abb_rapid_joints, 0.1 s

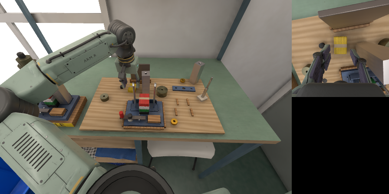R joints -48 102 73 111 -102 -94 -37, 690 -91 65, 14 -7 -99, -48 -88 0, 54. Torso joints 605. Base. Head -17 47. Camera 232 -24 454, 65 -20 -73, -30 -95 0
MoveAbsJ [-47.7,102.3,73.3,111.0,-102.0,-93.8,-37.4], vmax, fine, tool0;
g_MoveTo 54.3;
Set_torso [604.7];
Set_base [0.0,0.0,0.0];
Set_head [-17.4,46.8];

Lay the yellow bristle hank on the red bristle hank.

MoveAbsJ [-48.0,100.7,75.3,112.6,-100.0,-92.2,-38.1], vmax, fine, tool0;
Set_base [-0.1,-0.1,0.0];
